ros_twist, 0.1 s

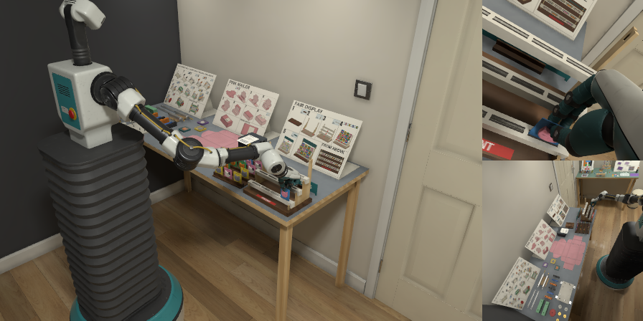R 459 -624 906, 11 11 -99, 98 -17 9, 0, tips 15 40 124, 24 51 126, 6 53 125, -10 43 56, -22 42 51. Base. Camera -750 -1426 1798, 67 58 -47, 66 -76 0

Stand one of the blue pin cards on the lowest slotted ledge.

twist: {linear: {x: 0.000, y: 0.000, z: 0.000}, angular: {x: 0.00, y: 0.00, z: 0.00}}
gripper: {position: 0.000}
thumb: {thumb_x: 0.000, thumb_y: 0.000, thumb_z: 0.000}
index: {index_x: 0.000, index_y: 0.000, index_z: 0.000}
middle: {middle_x: 0.000, middle_y: 0.000, middle_z: 0.000}
ring: {ring_x: 0.000, ring_y: 0.000, ring_z: 0.000}
little: {little_x: 0.000, little_y: 0.000, little_z: 0.000}
cmd_vel: {linear: {x: 0.000, y: 0.000}, angular: {z: 0.00}}
